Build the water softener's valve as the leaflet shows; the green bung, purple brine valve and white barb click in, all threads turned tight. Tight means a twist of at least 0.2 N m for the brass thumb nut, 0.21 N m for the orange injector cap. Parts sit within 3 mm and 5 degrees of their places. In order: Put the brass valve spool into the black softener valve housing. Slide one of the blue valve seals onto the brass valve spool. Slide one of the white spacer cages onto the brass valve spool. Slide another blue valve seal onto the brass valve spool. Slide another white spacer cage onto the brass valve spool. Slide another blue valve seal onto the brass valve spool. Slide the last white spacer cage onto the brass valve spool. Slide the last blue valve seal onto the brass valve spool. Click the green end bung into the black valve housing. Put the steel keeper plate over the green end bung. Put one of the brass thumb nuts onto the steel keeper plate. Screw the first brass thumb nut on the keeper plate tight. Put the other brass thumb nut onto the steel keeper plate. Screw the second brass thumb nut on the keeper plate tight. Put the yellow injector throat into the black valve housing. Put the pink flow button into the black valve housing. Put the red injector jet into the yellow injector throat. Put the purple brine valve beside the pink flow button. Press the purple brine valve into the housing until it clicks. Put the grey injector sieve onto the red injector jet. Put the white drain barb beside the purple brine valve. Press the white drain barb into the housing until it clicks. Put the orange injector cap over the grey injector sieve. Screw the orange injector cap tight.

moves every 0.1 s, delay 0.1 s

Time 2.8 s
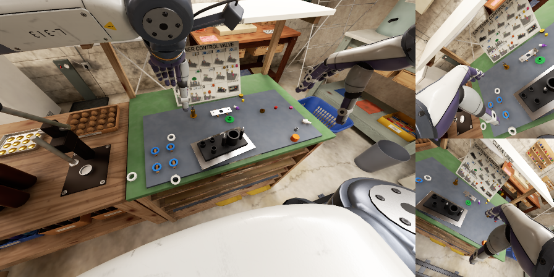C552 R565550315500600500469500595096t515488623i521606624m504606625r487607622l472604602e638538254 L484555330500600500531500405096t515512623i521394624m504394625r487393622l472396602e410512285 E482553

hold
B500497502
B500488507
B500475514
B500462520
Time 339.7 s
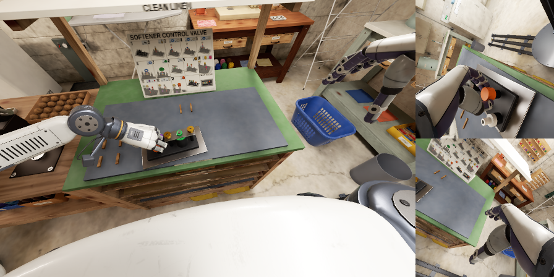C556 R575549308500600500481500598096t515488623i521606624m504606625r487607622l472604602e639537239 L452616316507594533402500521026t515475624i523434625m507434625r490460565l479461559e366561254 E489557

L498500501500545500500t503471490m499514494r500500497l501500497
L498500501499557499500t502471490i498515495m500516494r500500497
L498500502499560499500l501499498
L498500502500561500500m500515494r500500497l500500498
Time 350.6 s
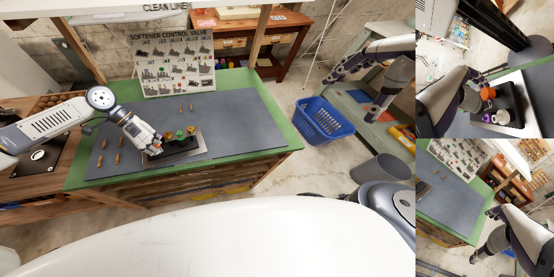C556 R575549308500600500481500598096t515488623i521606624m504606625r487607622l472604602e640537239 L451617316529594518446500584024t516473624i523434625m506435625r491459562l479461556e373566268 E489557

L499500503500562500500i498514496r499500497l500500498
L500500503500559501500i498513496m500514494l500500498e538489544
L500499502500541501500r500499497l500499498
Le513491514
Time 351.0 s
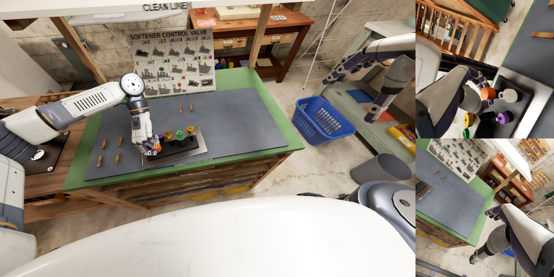C556 R575549308500600500481500598096t515488623i521606624m504606625r487607622l472604602e640537239 L451617317534594492524500597024t516473624i523435625m505435625r490460559l479460554e386565286 E489557

hold
Lt500472490r499499498l500499499
L500500499500500501500
L500500499500498501500t500484496i499507498m500508497r500500499
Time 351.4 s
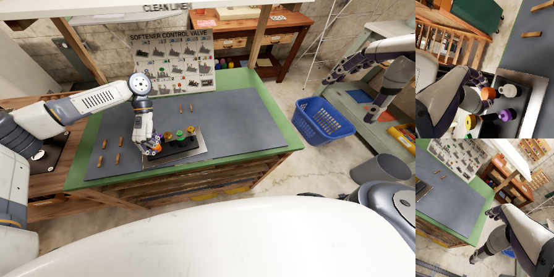C556 R575549308500600500481500598096t515488623i521606624m504606625r487607622l472604602e640537239 L451617317533594489531500595024t516474624i523435625m506435625r490458557l479459552e390563290 E489557

L499500499500493500500t500499500i500501500m500501500r501501501l500501501
L499500498500481500500t500502500i500498500m500498500
L500500497501463500500t501503500i500496500m500496500r500500501e476501476
L501500496500449501500t501505500i500493500m500493500r500500502l501500502
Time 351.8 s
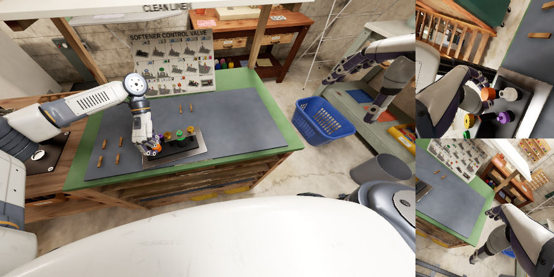C556 R575549308500600500481500598096t515488623i521606624m504606625r487607622l472604602e639537239 L451617317534594492521500598027t515476624i524434625m506434626r491459557l478460552e388563288 E489557

L500500496500442500500i500493500r500501504l500500503
L501500496500440500500t499502500i500497500l500500503e464499450
L502500497501439500500m501499500r500502503l500500503e467495448
L503499498501441500500t499499500r499500502l500500503
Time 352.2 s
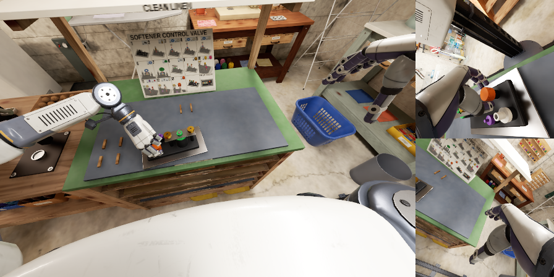C556 R575549308500600500481500598096t515488623i521606624m504606625r487607622l472604602e640537239 L451617316529594517450500587038t516480624i524426625m506427626r491460561l478460555e375564272 E489557

L503500498501445499500r499500502l500500502
L503500499501451499500r500500502l500500502e485490467
L503499499500469499500r500500502
Lr500500502
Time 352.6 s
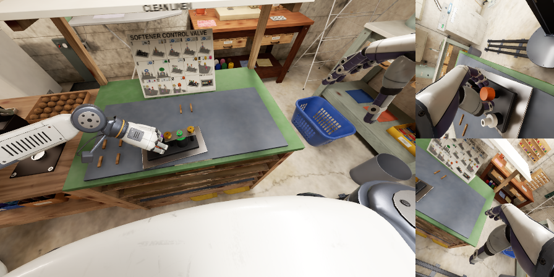C556 R575549308500600500481500598096t515488623i521606624m504606625r487607622l472604602e640537239 L451617316509594532405499530037t515479624i524427625m507427626r490460564l478460558e366561256 E489557

Ll501501501
L499501501501500499500r500499501
hold
L500500500
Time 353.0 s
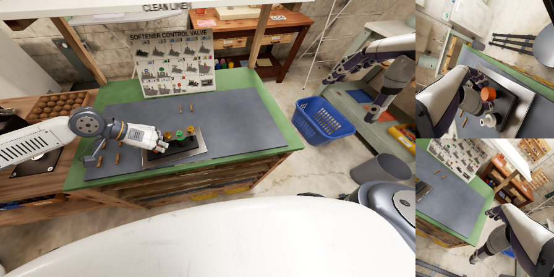C556 R575549308500600500481500598096t515488623i521606624m504606625r487607622l472604602e639537239 L452617316507594533402500519037t515479624i524427625m507427626r490460566l479461560e365560254 E489557

Lt500499500m500502500
Lt500495500i500509500m500506500
Lt500495500
L500500500500501500500t500495500i500504500m500506500
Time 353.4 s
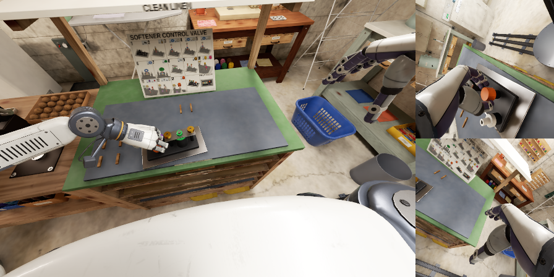C556 R575549308500600500481500598096t515488623i521606624m504606625r487607622l472604602e639537239 L452617316507594534402500519031t515477625i524432625m507431626r490460566l479461560e365560254 E489557

Lt500498499m500501499
L500500500500502500500t501486497i499505499m499505498r500500498l500500498
L500500500500503500500t502475492i498511497m499510495r500500497l500500497
L499500500500515501500t502478493i499510497m499510496l501500497e504510507
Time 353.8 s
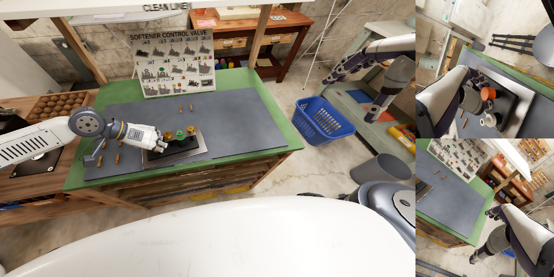C556 R575549308500600500481500598096t515488623i521606624m504606625r487607622l472604602e640537239 L452617316507594534402500521026t515475624i524434625m506434625r490460565l479461559e366560254 E489557

L498500500500535501500t502478494i499511497m500510497r500500497l501499497
L498500501499551500500t501478493i499512496m500511496r500500497
L498500501499558499500l500500498
L498500502500561499500t502474491i498513496m500512495r500500497l500500498e529505550
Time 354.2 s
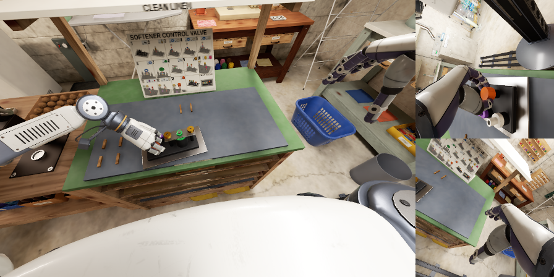C556 R575549308500600500481500598096t515488623i521606624m504606625r487607622l472604602e640537239 L451617316519594528417500556024t515474624i524434625m506435625r490460561l479460555e369564261 E489557

L498500502500560500500t502471490i498514496m500513495l500500498e533496552
L498499503500561501500t502470489r500499497l500499498
L499499503500561501500l500499498e539493547
L500499503500551501500
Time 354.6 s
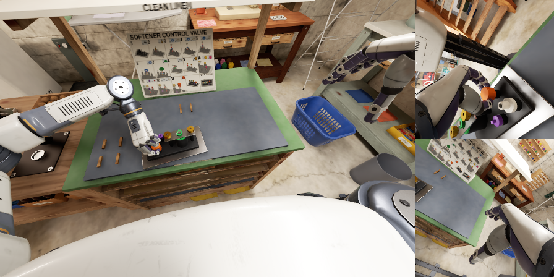C556 R575549308500600500481500598096t515488623i521606624m504606625r487607622l472604602e640537239 L451617316535594501496500600024t515474624i524435625m506435625r490459558l479460553e381564280 E489557

L500499502500530501500t502472490r499499499l500499499
Lt502474491i498513496m499512495l500499499
Lt501475492i498512496m499511495r500499499
L499500499t500482495i498509497m500508497r500499499
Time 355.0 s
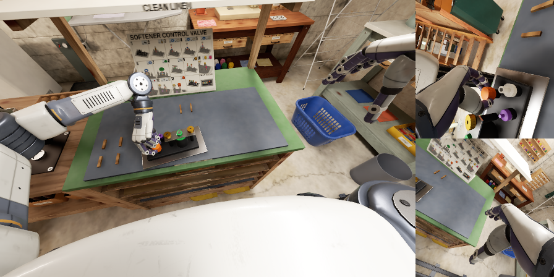C556 R575549308500600500481500598096t515488623i521606624m504606625r487607622l472604602e640537239 L451617317533594488532501595024t516474624i524435625m506435625r490458557l478458551e390564290 E489557

Lt500486497i499507498m500506498
L499500499500495500500t500495499i500503499m500502499
L499500499500489500500t500500499i500499500m500499500r500501501
L500500498501472500500t500502500i500497500m500497500
L500500497501455500500t501504500i500495500m500495500e471500470
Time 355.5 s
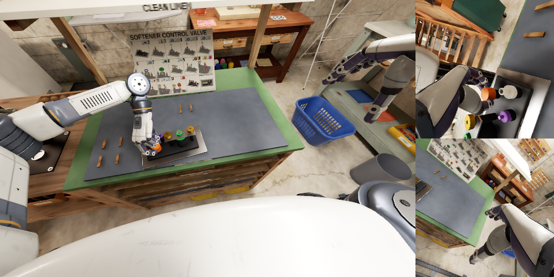C556 R575549308500600500481500598096t515488623i521606624m504606625r487607622l472604602e639537239 L451617317533594491525500597027t515476624i524434625m506434625r490458556l478458551e388564288 E489557

L500500496500443500500t501505500i500493500m500493500r500501502l500501501
L501500496500441500500t500503500i500495500m500495500r500501506l501502505
L502499496500440500500t500501500i500498500l500501504e467498450
L503499497500441499500t500499500r500500503l500501503e470492450
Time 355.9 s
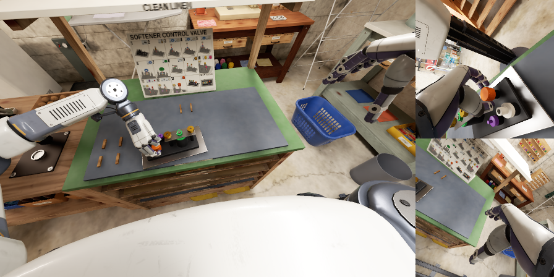C556 R575549308500600500481500598096t515488623i521606624m504606625r487607622l472604602e640537239 L451617316530594514459500591038t516480624i524427625m506427625r490460559l478459553e377564274 E489557

L503500498500443499500r500500502l501502503
L503500499501445500500r500500502
L503499499501460499500l501501502
L503498500501479498500r500500502l500500501
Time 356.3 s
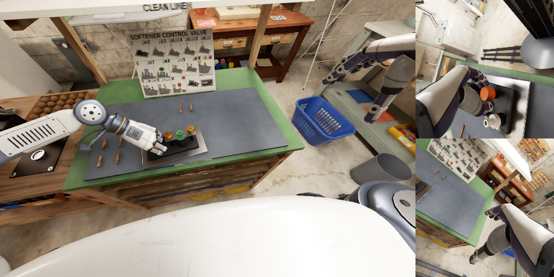C556 R575549308500600500481500598096t515488623i521606624m504606625r487607622l472604602e640537239 L451617316511594531407499536038t516480624i524427625m506427625r490460564l479462557e367561257 E489557

Lt499500500r500500502
Ll500499501
hold
Lt500495500i500505500m500505500l500499501
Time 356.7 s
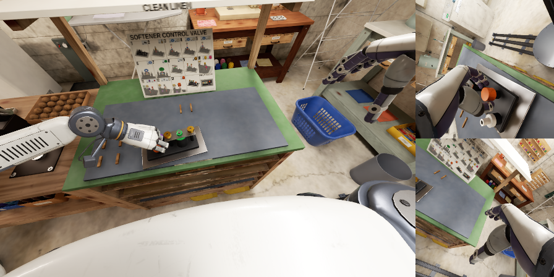C556 R575549308500600500481500598096t515488623i521606624m504606625r487607622l472604602e640537239 L452617316507594533402500519037t515480624i524427625m506427625r490460566l479462558e365561254 E489557

Ll500500501
L499500500500501500500m500505500
Lt500501500i500505500m500505500
L500501500500501500500t500499500i499500500m500501500
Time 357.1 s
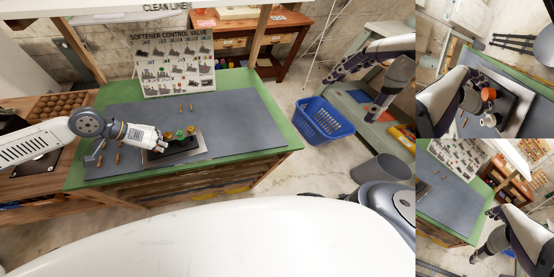C556 R575549308500600500481500598096t515488623i521606624m504606625r487607622l472604602e640537239 L452617316507594533402500519030t515477624i524432625m506432625r490460566l479461560e365561254 E489557

L501500500500502500500t501489498i499504499m500504498r500500499l500500499
L500500500500508501500t502477494i498509497m500509496r500500497l501500497
L498500500500526501500t503469489i498514496m499513494e507511514
L497501501500545500500r500500497l501499497
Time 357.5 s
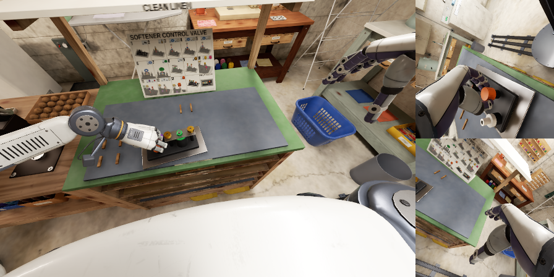C556 R575549308500600500481500598096t515488623i521606624m504606625r487607622l472604602e640537240 L452617316508594533403500524026t515475624i523434625m506434625r490460565l479461559e366561255 E489557

L497500501499557499500t502471489i499515495m500515494r500500497l501500497
L498500502499561499500t502472490i499516495r500500497
L499500502500561500500r500500497l500500498e532499553
L499500502500562500500t502471489r500500497l500500498
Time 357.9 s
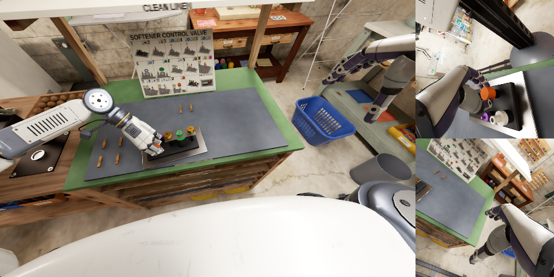C556 R575549308500600500481500598096t515488623i521606624m504606625r487607622l472604602e640537239 L451617316528594521440500580024t515473624i524434625m506434625r490460561l480461555e373567268 E489557

L499500503500561501500i497514496m499513495e538491549
L499500503500557501500t502472490i497513496r500499498l500499498e537490542
L500500502500538501500
L500500500500517501500t502474491i498512496m499512495
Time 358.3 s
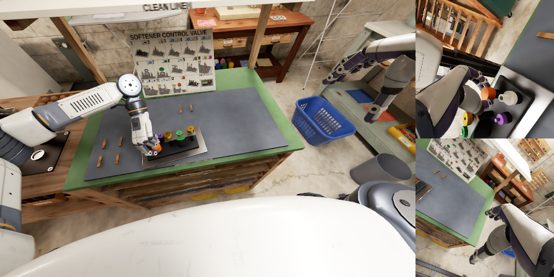C556 R575549308500600500481500598096t515488623i521606624m504606625r487607622l472604602e640537239 L451617317535594494517500599024t515474624i524435625m506435625r491460558l479460553e387564286 E489557

Lt501475491r499499499l500499499
Lt501475492m500511496
Lr499499499
L499500499500497501500t500487497i499506499m500505498e498497499
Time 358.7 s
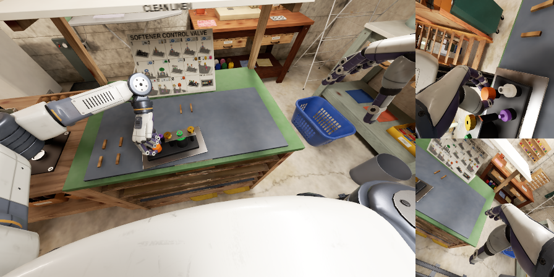C556 R575549308500600500481500598096t515488623i521606624m504606625r487607622l472604602e640537239 L451617317533594489531500595024t516474624i523435625m506435625r490459557l479459551e390564289 E489557

L499500499500493501500t500499500i500500501m499500500r501500501e495495497
L499500498501479501500t500502500i500498500m499498500r501501501l500501500
L500500497501461501500t501503500i500496500m500496500
L500501496500447500500t500505499i500493499m500494499r500500502l500501501
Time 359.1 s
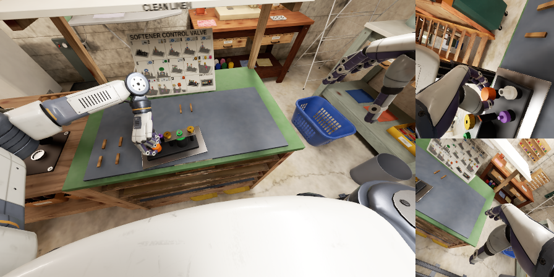C556 R575549308500600500481500598096t515488623i521606624m504606625r487607622l472604602e639537239 L451617317533594491526500597027t515476625i523434626m506434625r490459557l478459551e387562288 E489557

L501500496500442500500i500494500m500494500r500501504l500501503e464500455
L501500497500440500500t499502500i500497500m500496500e465497451
L502499497500440500500r500502503l501501506
L503500498500441499500t500499500m501500500r499500502
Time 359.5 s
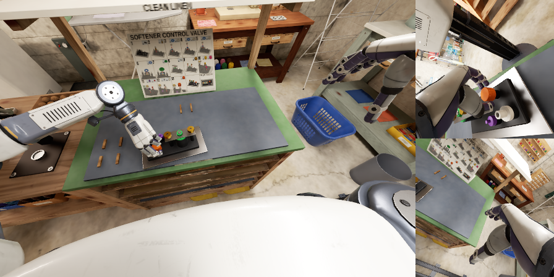C556 R575549308500600500481500598096t515488623i521606624m504606625r487607622l472604602e640537239 L451617316528594517449500586039t515481624i523427625m506427625r491460561l478461554e375563272 E489557

L503500499501445500500t500499500r499500502e479491458
L503500499501453500500r500500502l500500502
L502498499501472499500r500500502
L502499500
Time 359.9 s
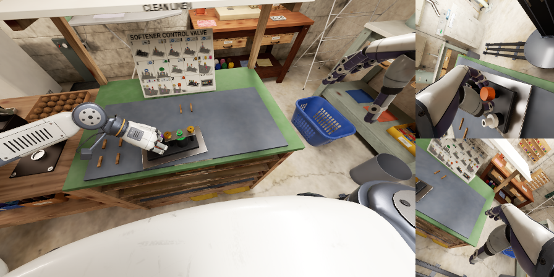C556 R575549308500600500481500598096t515488623i521606624m504606625r487607622l472604602e640537240 L452617316509594532404499529038t515480624i523427625m507427625r490461564l479461558e366560256 E489557

L500500501501498499500r500499501
Lr500499501
Lr500499501
Lt500498500i500502500m500502500
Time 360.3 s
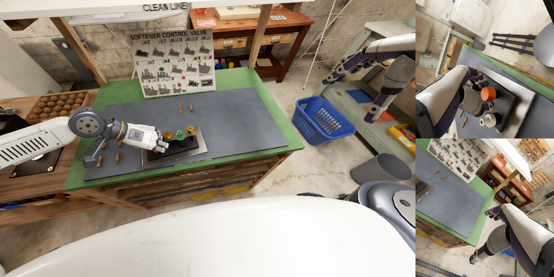C556 R575549308500600500481500598096t515488623i521606624m504606625r487607622l472604602e640537239 L452617316507594534402500519037t515480624i523427625m507427625r490460565l479461559e365560254 E489557

Lt500491500i500505500m500504500
L500500500500501500500t500496500m500504500
Lt500496500i500505500m500504500
L501500500500501500500t500502500i500505500m500504500
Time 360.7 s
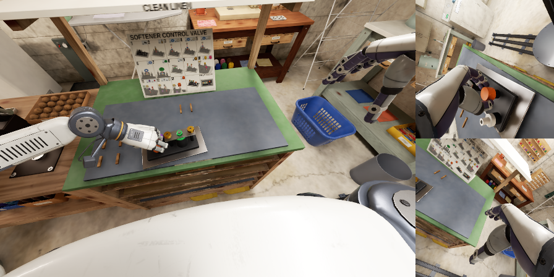C556 R575549308500600500481500598096t515488623i521606624m504606625r487607622l472604602e640537239 L452617316507594534402500519029t515476624i523432625m507431625r490460566l479461559e365560254 E489557

L501500500500502500500m500504500
L500500500500503500500t501489498i500504499m500503499
L498501500500517501500t502473492i499509497m499509496r500500497l500499498e504508508
L497501501500536500500t504461484i498516494m499515493l501500497
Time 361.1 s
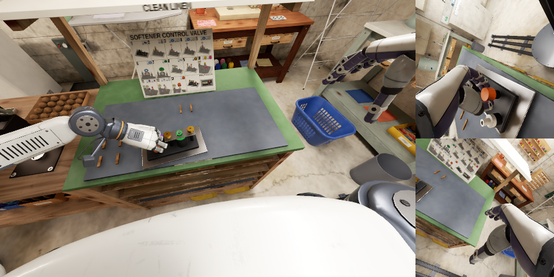C556 R575549308500600500481500598096t515488623i521606624m504606625r487607622l472604602e639537239 L452617316508594533403500523026t515475624i524434625m507434625r490460566l479461559e365560254 E489557

L497501501499552500500t504463484i498517494m499516493r500500497l501499497
L498500502499558500500t504463484i497519493m499518492r500500497l501499498
L498500502500561500500i497519493r500500497l500500498
L499500502500561500500t503465485m500517493r500500497l500500498e534498552
